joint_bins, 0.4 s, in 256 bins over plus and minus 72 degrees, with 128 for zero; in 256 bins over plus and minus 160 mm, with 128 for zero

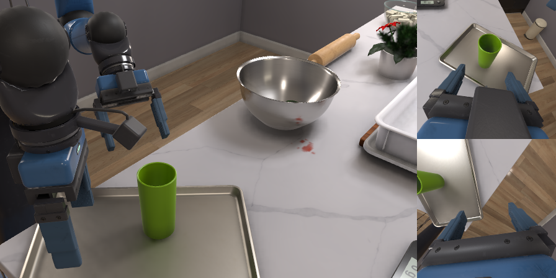R joints 0 42 75 0 -112 134, 672 -216 213, 10 0 -100, 71 -70 7, 94. L joints -23 -6 120 1 -63 0, 514 25 148, 70 -31 -64, -41 -91 1, 94. Torso joints 830. Camera 1018 -400 598, -51 64 -57, 77 64 4

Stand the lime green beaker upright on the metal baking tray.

128 128 128 128 128 128 255 128 128 128 127 127 128 254 128
